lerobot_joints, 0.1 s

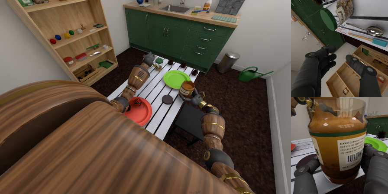R joints 34 -7 42 86 -65 -13, 699 61 70, 34 94 -6, 94 -34 0, 83, tips 0 -50 145, 23 52 146, 0 51 147, -23 51 147. L joints 31 15 79 -16 -54 -10, 786 460 177, 78 44 -45, -62 41 -67, 24, tips 0 26 145, 23 -18 147, 0 -16 147, -23 -16 147. Torso joints 679. Camera 112 41 673, 49 33 -80, 56 -83 0
{"right_j1.pos": 34.1, "right_j2.pos": -7.1, "right_j3.pos": 42.4, "right_j4.pos": 86.1, "right_j5.pos": -64.5, "right_j6.pos": -13.0, "right_grip.pos": 66, "right_thumb_x.pos": 0.0, "right_thumb_y.pos": -49.6, "right_thumb_z.pos": 145.0, "right_index_x.pos": 23.0, "right_index_y.pos": 51.5, "right_index_z.pos": 146.5, "right_middle_x.pos": 0.0, "right_middle_y.pos": 51.3, "right_middle_z.pos": 146.6, "right_ring_x.pos": -23.0, "right_ring_y.pos": 51.1, "right_ring_z.pos": 146.6, "left_j1.pos": 31.0, "left_j2.pos": 15.4, "left_j3.pos": 79.2, "left_j4.pos": -15.8, "left_j5.pos": -53.9, "left_j6.pos": -10.1, "left_grip.pos": 19, "left_thumb_x.pos": 0.0, "left_thumb_y.pos": 26.0, "left_thumb_z.pos": 144.9, "left_index_x.pos": 23.0, "left_index_y.pos": -17.6, "left_index_z.pos": 146.7, "left_middle_x.pos": 0.0, "left_middle_y.pos": -15.6, "left_middle_z.pos": 146.6, "left_ring_x.pos": -23.0, "left_ring_y.pos": -15.9, "left_ring_z.pos": 146.5, "t1.pos": 678.7}

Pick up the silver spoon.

{"right_j1.pos": 34.0, "right_j2.pos": -7.2, "right_j3.pos": 42.9, "right_j4.pos": 85.9, "right_j5.pos": -64.6, "right_j6.pos": -12.6, "right_grip.pos": 54, "right_thumb_x.pos": 0.0, "right_thumb_y.pos": -15.6, "right_thumb_z.pos": 139.6, "right_index_x.pos": 23.0, "right_index_y.pos": 32.9, "right_index_z.pos": 146.1, "right_middle_x.pos": 0.0, "right_middle_y.pos": 32.2, "right_middle_z.pos": 146.1, "right_ring_x.pos": -23.0, "right_ring_y.pos": 31.9, "right_ring_z.pos": 146.1, "left_j1.pos": 33.8, "left_j2.pos": 16.3, "left_j3.pos": 75.4, "left_j4.pos": -10.2, "left_j5.pos": -58.1, "left_j6.pos": -6.6, "left_grip.pos": 12, "left_thumb_x.pos": 0.0, "left_thumb_y.pos": 21.1, "left_thumb_z.pos": 144.9, "left_index_x.pos": 23.0, "left_index_y.pos": -12.6, "left_index_z.pos": 146.7, "left_middle_x.pos": 0.0, "left_middle_y.pos": -10.6, "left_middle_z.pos": 146.6, "left_ring_x.pos": -23.0, "left_ring_y.pos": -10.9, "left_ring_z.pos": 146.5, "t1.pos": 678.9}
